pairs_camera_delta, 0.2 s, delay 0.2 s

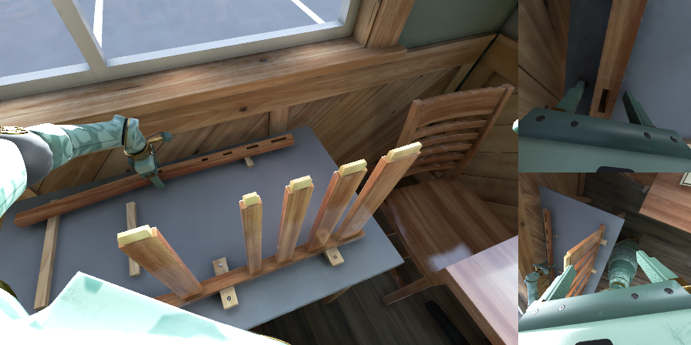R 387 -25 310, -23 46 86, 75 64 -14, 110. L -330 11 822, 10 56 82, 34 76 -56, 70. Base. Head 17 53. Camera 1409, 0 -60 -80

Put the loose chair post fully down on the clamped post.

L: position x=+0 y=+4 z=+5 rotation rx=+0.1 ry=-0.1 rz=+0.0 | base forward=+0 left=+0 turn_left=+0.0
